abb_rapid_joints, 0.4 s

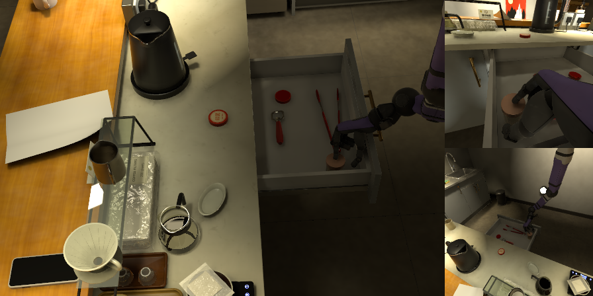R joints 22 0 41 -70 -43 -18, 154 167 77, -48 32 -82, 52 85 3, 27, tips 15 4 122, 22 56 121, 6 36 86, -9 31 78, -18 32 70. Torso joints 509. Base. Camera -870 399 1403, 63 6 -78, -1 -100 -8
MoveAbsJ [22.2,-0.3,41.5,-70.5,-43.2,-18.4], vmax, fine, tool0;
g_MoveTo 27.0;
Set_thumb [15.1,4.2,122.4];
Set_index [21.7,56.0,121.3];
Set_middle [6.1,36.3,86.3];
Set_ring [-8.6,31.4,78.4];
Set_little [-18.1,31.9,69.9];
Set_torso [508.6];
Set_base [0.0,0.0,0.0];

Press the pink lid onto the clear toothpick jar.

MoveAbsJ [21.9,-3.9,49.9,-72.2,-45.1,-13.1], vmax, fine, tool0;
g_MoveTo 31.8;
Set_thumb [15.7,3.7,122.4];
Set_index [17.7,65.2,123.4];
Set_middle [6.6,36.5,86.7];
Set_ring [-8.6,31.4,78.1];
Set_little [-18.1,32.1,70.3];
Set_torso [507.3];
Set_base [-0.1,0.0,0.0];
